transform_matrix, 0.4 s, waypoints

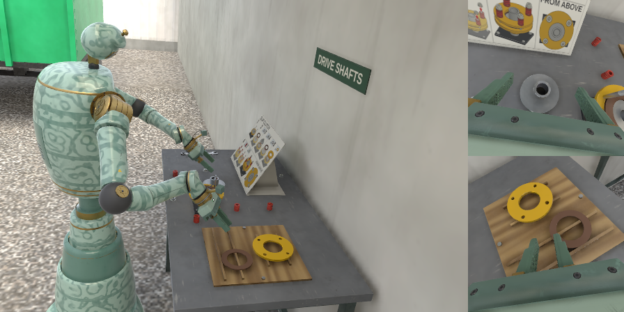R 360 -509 111, 54 -45 -71, -64 -77 1, 27. L 548 -34 105, 64 -40 -66, -50 -87 4, 110. Base. Camera -274 -1474 890, 50 77 -40, 85 -51 10
right matrix: 0.553 -0.638 0.536 0.360 -0.453 -0.770 -0.449 -0.509 0.700 0.006 -0.715 0.111; gripper: 0.027
left matrix: 0.587 -0.496 0.640 0.548 -0.297 -0.867 -0.400 -0.034 0.753 0.045 -0.656 0.105; gripper: 0.110
base: 0.000 0.000 0.000

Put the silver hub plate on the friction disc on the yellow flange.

right matrix: 0.553 -0.638 0.536 0.360 -0.453 -0.770 -0.449 -0.508 0.700 0.006 -0.714 0.111
left matrix: 0.612 -0.499 0.614 0.537 -0.360 -0.867 -0.345 -0.028 0.705 -0.010 -0.709 0.088
